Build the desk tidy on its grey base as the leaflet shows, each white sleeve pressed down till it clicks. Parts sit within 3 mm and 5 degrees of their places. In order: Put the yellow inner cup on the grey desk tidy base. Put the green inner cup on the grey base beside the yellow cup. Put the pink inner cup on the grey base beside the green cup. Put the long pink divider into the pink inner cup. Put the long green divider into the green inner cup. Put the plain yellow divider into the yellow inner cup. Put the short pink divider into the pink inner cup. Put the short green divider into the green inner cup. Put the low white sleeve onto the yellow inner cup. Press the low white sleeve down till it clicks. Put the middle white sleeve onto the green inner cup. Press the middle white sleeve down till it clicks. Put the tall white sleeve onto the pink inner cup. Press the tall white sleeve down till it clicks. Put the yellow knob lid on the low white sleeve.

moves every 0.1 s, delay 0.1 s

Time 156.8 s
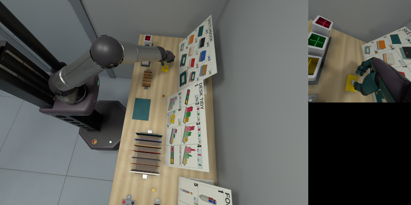C570 R519705397499600500560500580024t515527624i524566625m506567625r490541566l478539559e460594326

R500513497500501499500
hold
R499502499
hold
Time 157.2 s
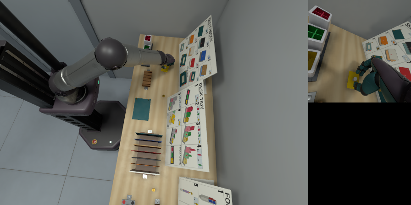C570 R519709397500600500561500579024t515527624i524566625m506567625r490541566l478539559e461596326

hold
hold
R500505499
R500510499499501500500
R500514499
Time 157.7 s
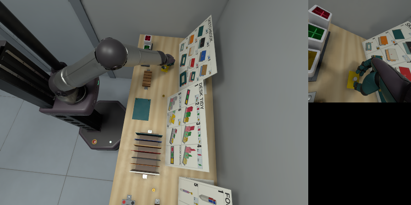C570 R520709397500600500561500579024t515527624i524566625m506567625r490541566l478539559e462596326

R499514499
R499510499500500500500
hold
hold
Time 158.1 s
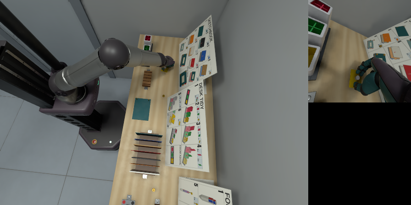C570 R520714397500600499562501579024t515527624i524565625m506567625r490541566l478539559e463598328

R499501499t500505500i500495500m500495500
hold
Rt500505500i500494500m500495500
Rt500504500i500494500m500495500
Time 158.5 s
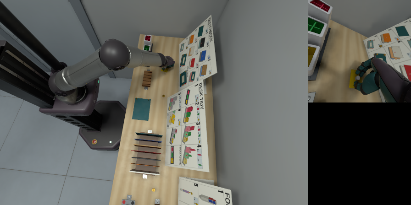C570 R520714397500600500562500579018t515530624i524563626m506563625r490541566l478539559e464599328

Rt500504500m500495500
Rt500505500
Rt500507498i499496499m500497499
Rt502521492i497489496m499492496r500500498l501500498
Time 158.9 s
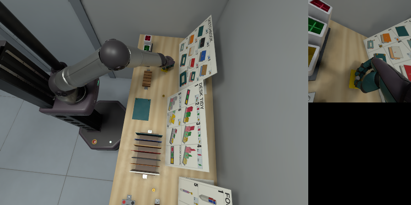C570 R520714397500600500562500579009t515534625i524558626m506557625r490541566l478539559e464599328

R499500499t503529486i496484493m499487493r500500497
R498492499t503524489i497487494m499490494l501500497
R497482499t503521491i498487495m500490495r500500497
R489468503500498501500t503519493m500491496l500500498
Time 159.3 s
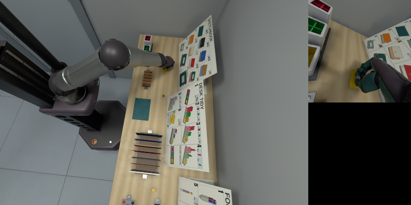C570 R520712397500600500562501579004t515537623i523557625m505556624r491541563l479539556e463597328

R479460507499497501500t502518493r500500497l500500498
R464462512499494503500t502517494i498489496m500492496l500500498
R453469517498492503500t502515495i498491497m500493497r499500497l500501498
R445477520498491504500t502513495m500494497l500501498
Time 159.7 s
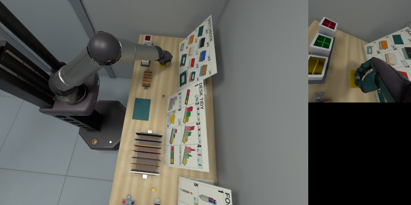C570 R512702399498600499558502581004t515536624i524556625m506556624r491540560l479540554e457591328

R442482522498491505500t502512496i498493497m499495498r500501497l500501498
R442485522498491505500t501511497r500501498l500501498
R445489520498491505500t501510497m500496498
R456498516498493504500t502512497r500501499l500501499
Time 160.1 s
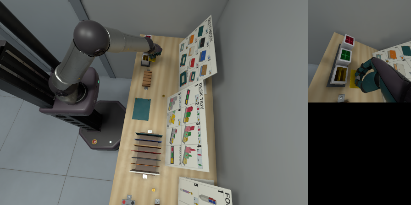C570 R494696407494600496550507587005t515536624i524556625m505556625r490541557l478541552e450583330

R470507510499495503500t502512496
R484510505
R493508501
R497504500t501510497i499493498r499501499
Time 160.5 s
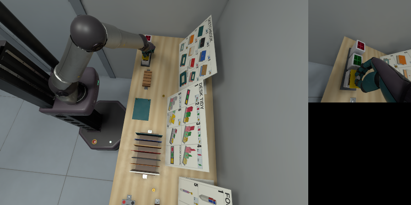C570 R485698411491599494545509589005t515536624i524556625m506556625r490542556l478542551e448582334

hold
hold
hold
Rt502510497i498494498
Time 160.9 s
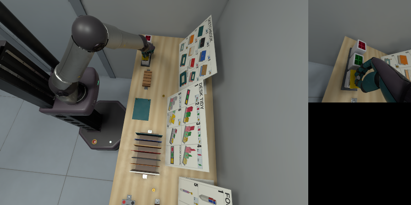C570 R484698411491599494544509589005t515536624i525556625m506556625r490543556l478542551e448582334

Rt502509497
Rm500496498
Rt501508498i498494498m500497499
hold
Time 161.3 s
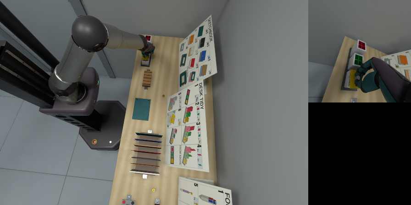C570 R485698411491599494544509589006t515536624i524556626m506556625r490543556l478542551e448582334

hold
R499500499501502500500
R500500499501503500500i499495498
R500501500502505500500t502507498
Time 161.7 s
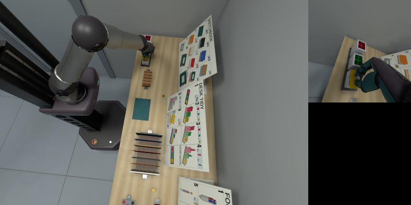C570 R485699411490599495545509589006t515535624i524556626m507556625r490543556l478542551e448582334

R500501500502505501500t501506498i499496498m499498499r500500501
R499503500l501499501
R499504499501502500500m500498499
R500504500t501508498i499494499m500497499
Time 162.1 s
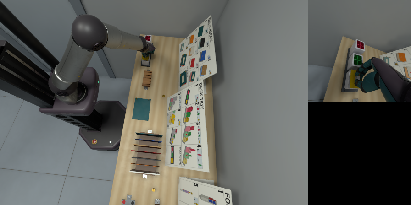C570 R485699411489599497549508587006t515535624i524556625m506556625r490543556l478541551e448582335

R502502501i499494498
R501501501501500498500t502509497l500501499
R499501500502500497500t502508498r500501499
R498501499503500495500t502507498i499496499m500498499
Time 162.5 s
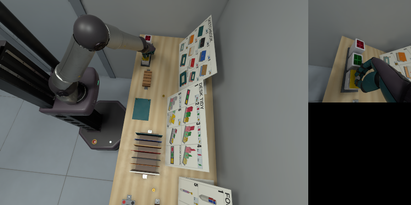C570 R485701412490600498550507586006t515535624i524556625m506556625r490543557l478542551e449583335

R497502498504500495500t501507498
R497503497504500495500l500499501
R497503497503500495500t501505499i499497499m500499500r500500501
R497503497502500496500t500502500i500499500r500499500l501500500
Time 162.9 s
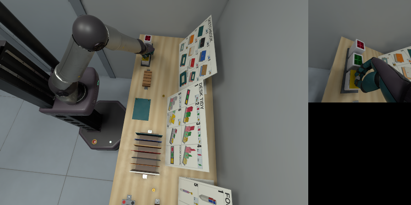C570 R485701411496600502550501587006t515535624i524556626m506556625r490543556l478542551e448582335

Rt500499500i500501500m500501500r500500499l500501499
Rt500497500i500503500m500503500r500500499
Rt500495500i500505500m500505500
Rt500493500i500508499m500508500r500499502l501498503
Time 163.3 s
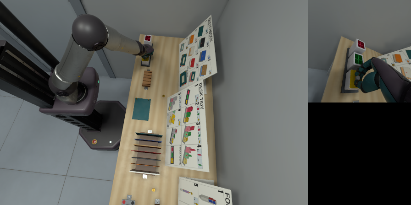C570 R484702411499600503550498587010t515533625i524558626m506558625r490543556l478542551e448582335

Rt500495500m500505500r500498506l501497504
Ri499503500r500499505l501499504
Rr500497504l501498503
Rt501500500r500498504l501499505
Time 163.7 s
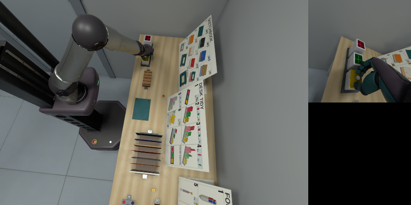C570 R484702411499600503550498587022t515528624i524565625m506564625r490541561l478540555e448582335

hold
Rt500501500
Rr500501501
Rt500502500r500501501
Rr500501501
R499494500t500501500
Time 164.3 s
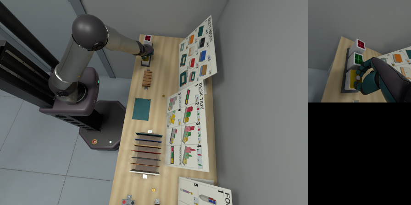C570 R484702411499600503550498587021t515529624i523565626m506564625r490540565l479539559e448582335

R499485500r500500501
R500471499
R500456499
R500445498t500488500i500511500m500512500
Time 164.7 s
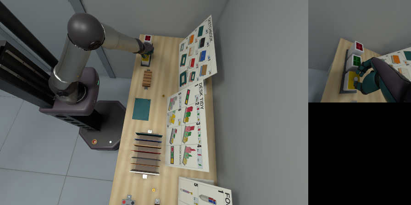C570 R485695411499600503550498586020t515529624i523565626m506564625r490540566l479539559e444578332

R499439499t500476500i500523500m500524500
R499442499t500467500i500532500m500529501
R498452499m500523500
R499466499
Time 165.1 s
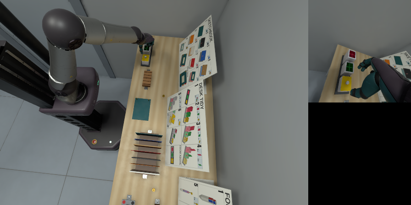C570 R485678411499600503550498586076t515501625i524593626m506591626r490540566l479539559e436573328

R499481499
hold
hold
hold
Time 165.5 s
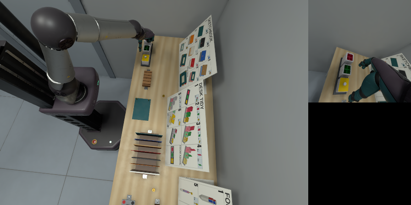C570 R485672411499600503550498587090t515494625i523599626m506599626r490540566l479539559e431570326

hold
hold
hold
hold
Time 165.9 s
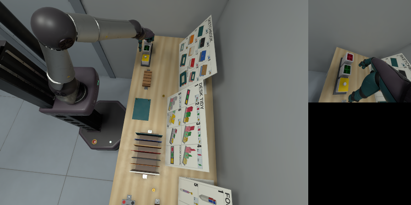C570 R485672411499600503550498587090t515494625i523599626m506599626r490540566l479539559e431570325

hold
hold
hold
hold
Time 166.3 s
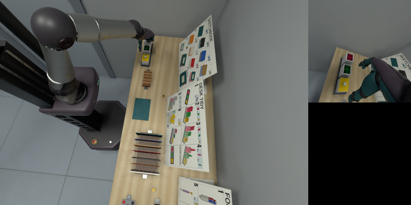C570 R485672411499600503550498587090t515494625i523599626m506599626r490540566l479539559e431570325

done
